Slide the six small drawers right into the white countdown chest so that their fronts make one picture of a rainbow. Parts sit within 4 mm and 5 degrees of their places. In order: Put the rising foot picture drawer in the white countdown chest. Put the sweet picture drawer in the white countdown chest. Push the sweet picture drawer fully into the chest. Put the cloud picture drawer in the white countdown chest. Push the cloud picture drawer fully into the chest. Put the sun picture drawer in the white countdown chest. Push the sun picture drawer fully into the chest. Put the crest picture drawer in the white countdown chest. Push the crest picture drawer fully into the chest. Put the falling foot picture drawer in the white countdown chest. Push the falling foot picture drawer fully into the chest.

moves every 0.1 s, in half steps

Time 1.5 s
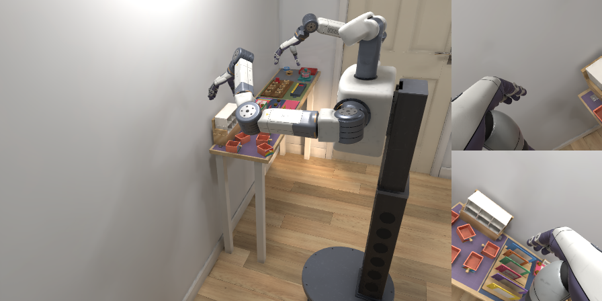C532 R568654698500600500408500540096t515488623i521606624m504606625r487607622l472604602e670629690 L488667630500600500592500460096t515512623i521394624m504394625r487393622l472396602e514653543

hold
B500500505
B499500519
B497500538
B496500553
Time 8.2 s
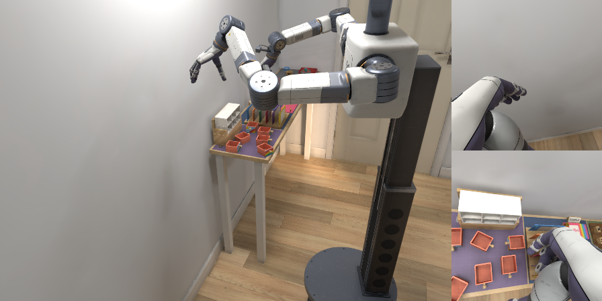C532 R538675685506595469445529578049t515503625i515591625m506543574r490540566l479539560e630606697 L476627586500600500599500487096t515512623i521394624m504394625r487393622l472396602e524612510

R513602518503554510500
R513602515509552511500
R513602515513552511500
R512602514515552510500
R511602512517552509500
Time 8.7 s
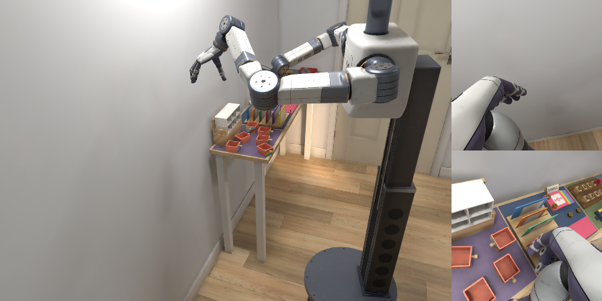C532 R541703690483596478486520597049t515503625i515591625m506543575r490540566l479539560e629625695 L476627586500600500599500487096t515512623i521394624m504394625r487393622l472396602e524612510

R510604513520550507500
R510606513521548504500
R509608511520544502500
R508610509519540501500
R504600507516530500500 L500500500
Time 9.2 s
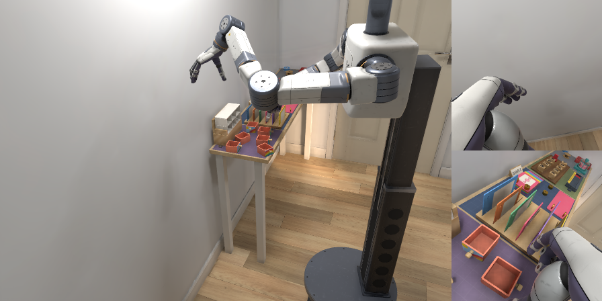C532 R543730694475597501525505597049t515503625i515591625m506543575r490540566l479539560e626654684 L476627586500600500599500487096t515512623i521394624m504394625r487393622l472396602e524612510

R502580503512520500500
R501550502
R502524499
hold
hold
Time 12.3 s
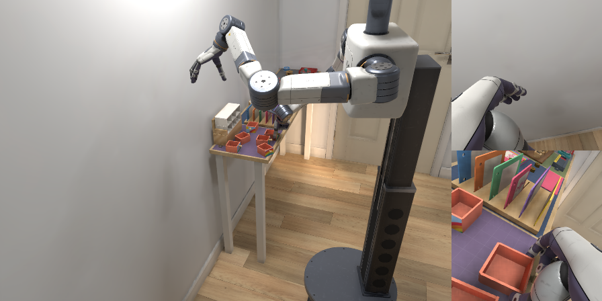C532 R552749686476597508533500594033t515512624i515577625m506543570r490540562l479540556e627665675 L476627586500600500599500487096t515512623i521394624m504394625r487393622l472396602e524612510

R485440490m500500497r500500497l500500498e495478519
R465430474500502500500m500500497r500500497l500500498
R435438459501504502500
R409458453502504503500m500500497r500501498l500501498
R389476455502504503500
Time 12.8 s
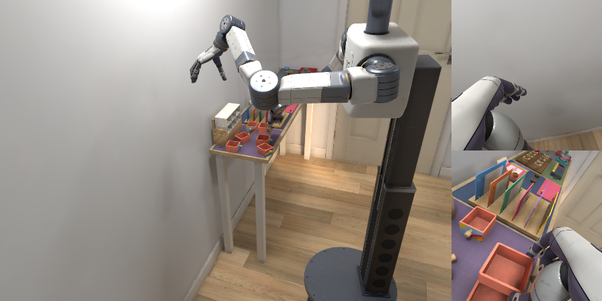C532 R541735679475596510535500594033t515512625i515577625m506544566r490540558l479540553e620666674 L476627586500600500599500487096t515512623i521394624m504394625r487393622l472396602e524612510

R381482462502506503500e400534449
R380486472m500501498r500501499l500501499e395520449
R382486482500504504500e395510449
R397490492499504503500e410502455
R420492504m500501499r499501499e428496467
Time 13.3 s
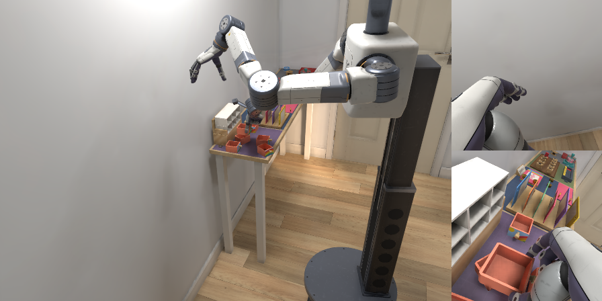C532 R513731673473596511539500592033t515512625i515577625m506545563r490541557l478541551e595671661 L476627586500600500599500487096t515512623i521394624m504394625r487393622l472396602e524612510

R449496508e454494480
R479500507501500502500
R497500502
hold
hold
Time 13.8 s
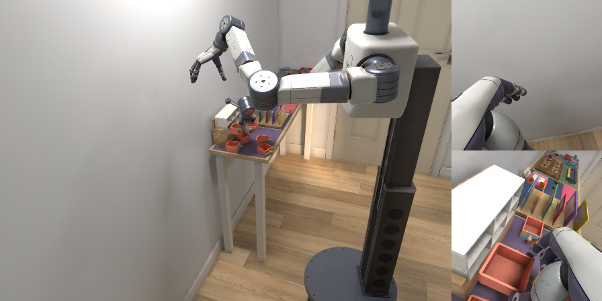C532 R506731674473595511539500592034t515512625i515577625m506545562r490542556l478541551e590670659 L476627586500600500599500487096t515512623i521394624m504394625r487393622l472396602e524612510

R496500500
R488500502501502497500
R482500505
R479500507
R475502509
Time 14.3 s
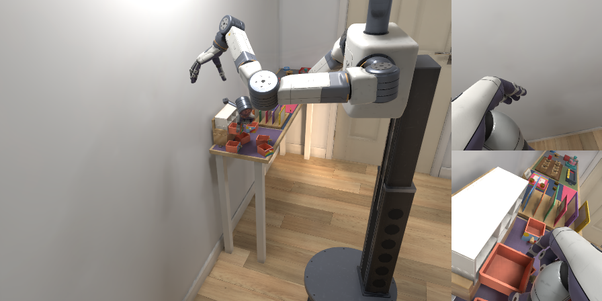C532 R504731675474596512540499592034t515512625i515577625m506545562r490542556l478541551e586670657 L476627586500600500599500487096t515512623i521394624m504394625r487393622l472396602e524612510

R470500512
R466500517
R463500516
R468500513
R474500510
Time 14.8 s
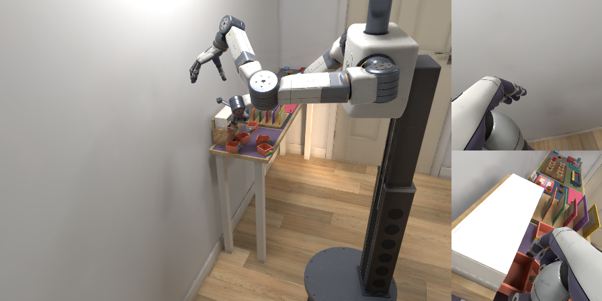C532 R496731678474596512540499592034t515512625i515577625m506545562r490542556l478541551e578667654 L476627586500600500599500487096t515512623i521394624m504394625r487393622l472396602e524612510

hold
R495500503
hold
hold
hold
Rt501509499i501491499
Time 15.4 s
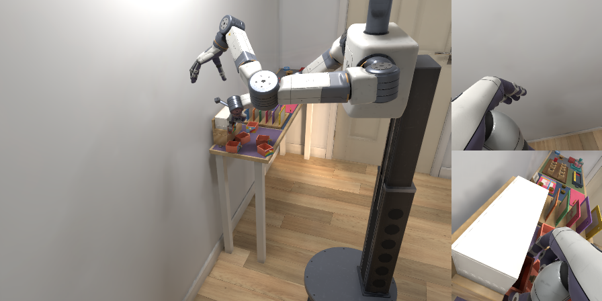C532 R493731679474596512540499592034t515512625i515577625m506545562r490542556l478541551e576666652 L476627586500600500599500487096t515512623i521394624m504394625r487393622l472396602e524612510

R498502501t500499500i500499500
Rt500498500i500502500
Rt500496500i500504500
R502502499t500491500i500512500m500499503r500499502l500499501
R507500496t500490500i500513500m500499506l501497503
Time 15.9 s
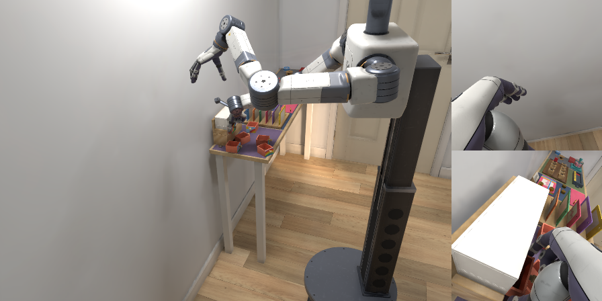C532 R493731679474596512540499592042t515507625i515583625m506545563r490542557l478541551e576666652 L476627586500600500599500487096t515512623i521394624m504394625r487393622l472396602e524612510

R523498487t500495500i500508500r500499506l501498505
R536498475m500500506r500499504l501499503
R537500460t500502500m500500505l500500502
R523500448m500499505r500500502l500500502e518512499
R502500443
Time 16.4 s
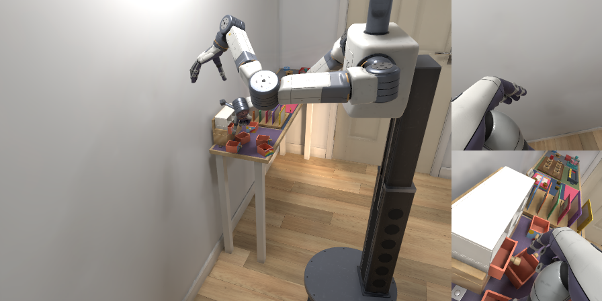C532 R500731672474596512540499592050t515502625i515591625m506544572r490540562l478539556e583670654 L476627586500600500599500487096t515512623i521394624m504394625r487393622l472396602e524612510

R481500451r500500502
R467500475r500500502l501500502
R461500500r500500502
R463500512r500500502
R470500512l500500501
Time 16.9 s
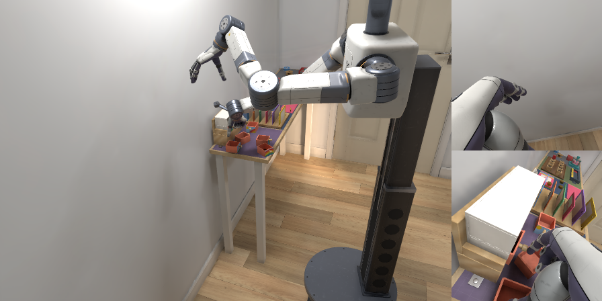C532 R492731667474596512540499592050t515503625i515591625m506543574r490540566l479539559e576668648 L476627586500600500599500487096t515512623i521394624m504394625r487393622l472396602e524612510

R484500509
hold
hold
hold
R516504491500498500500
R530508480
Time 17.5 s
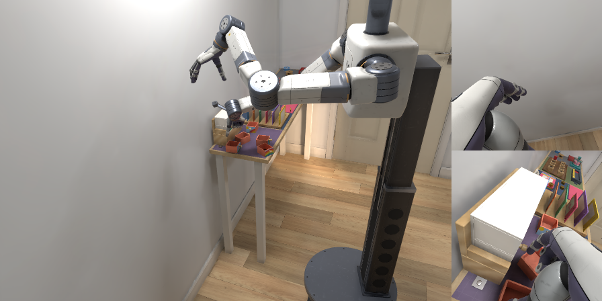C532 R491731667474596512539499592050t515503625i515591625m506543574r490540566l479539560e575668647 L476627586500600500599500487096t515512623i521394624m504394625r487393622l472396602e524612510

R539524464499494498500
R535536457498490497500
R525544463497492495500
R510538478498496497500
R502526492499498498500
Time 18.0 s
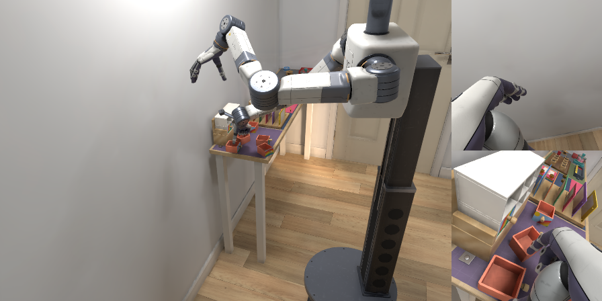C532 R499739659476597509535500594050t515503625i515591625m506543574r490540566l479539560e580673646 L476627586500600500599500487096t515512623i521394624m504394625r487393622l472396602e524612510

hold
hold
hold
hold
R500520500t500504500i500495500
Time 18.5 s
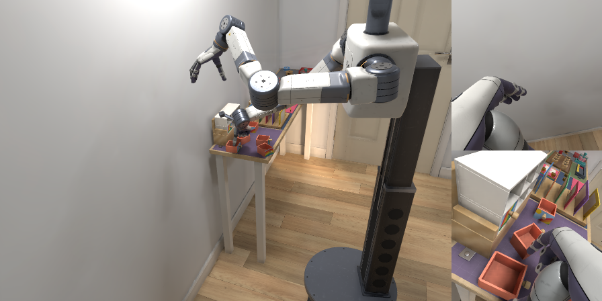C532 R499740659476597509534500594050t515503625i515591625m506543574r490540566l479539560e580673646 L476627586500600500599500487096t515512623i521394624m504394625r487393622l472396602e524612510

R501540502498500501500
R502544499t500504500i500495500e492500486
R501532502t500504500i500495500e492498491
R500516500t500504500i500495500e494498494
Ri500495500e499502498
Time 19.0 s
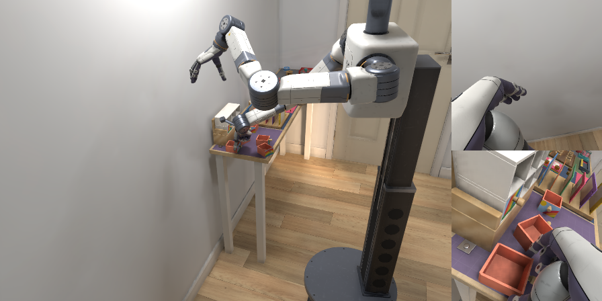C532 R499748659475597508534501594039t515509625i515583625m506543574r490540566l479539560e579673643 L476627586500600500599500487096t515512623i521394624m504394625r487393622l472396602e524612510

Rt500503500i500495500
Rt500503500i500495500
Rt500504500i500495500
hold
Rt501510499i501490499m500500498r500500498l501501498
Rt501517498i501484497m500500497r500500497
Rt501517498m500500497r500500497l501500497
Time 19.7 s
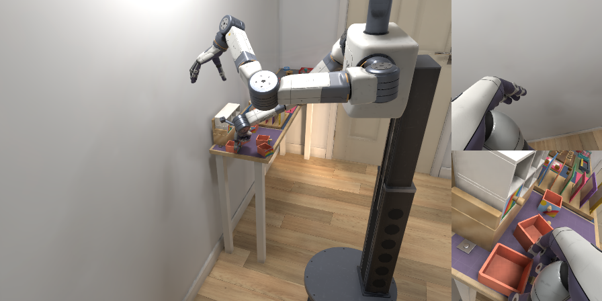C532 R499748659475597508534501594033t515512624i515578625m506543572r490540564l479539558e579673643 L476627586500600500599500487096t515512623i521394624m504394625r487393622l472396602e524612510

R500496500t501519498i502481497m500500497r500500497l501500497
R500476500m500500497r500500497
R504452502i502482497m500500497r500500497l500500498
R523434517501502502500t501519497m500500497r500500497l500500498
R545430534501504502500
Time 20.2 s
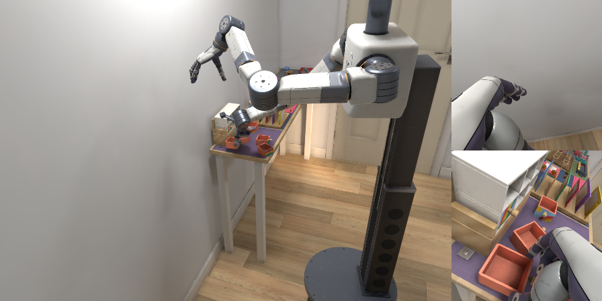C532 R500740660475596509534501594033t515512625i515577625m506543567r490540560l479539554e582673648 L476627586500600500599500487096t515512623i521394624m504394625r487393622l472396602e524612510

R563446561501504502500m500500497r500501497l500501498
R564464583502506503500e569484576
R552478599502506503500e558476568
R533480601502506503500m500501498r500501499l500501499e541474555
R508484583e517478534
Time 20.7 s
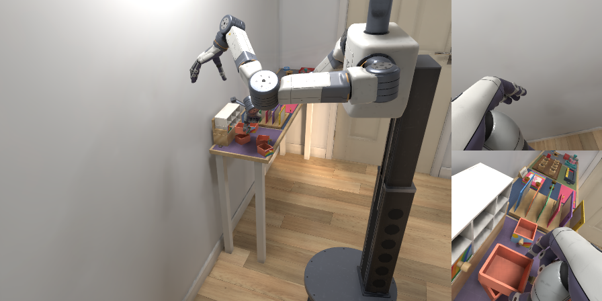C532 R513731680473596511538500592033t515513624i515577625m506544564r490541557l478541552e596669664 L476627586500600500599500487096t515512623i521394624m504394625r487393622l472396602e524612510

R494490559501502502500
R490494531m500501499r499501499l500501499
hold
hold
R500500500
hold
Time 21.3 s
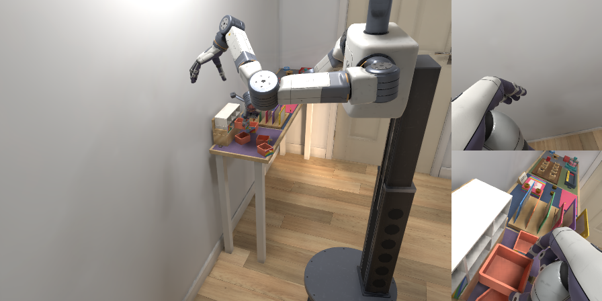C532 R512729688472595512539500592034t515513624i515577625m506545562r490542556l478542551e597667667 L476627586500600500599500487096t515512623i521394624m504394625r487393622l472396602e524612510

R496500500
R491500500501498497500
R485500502
R482500505
R477502508499500498500
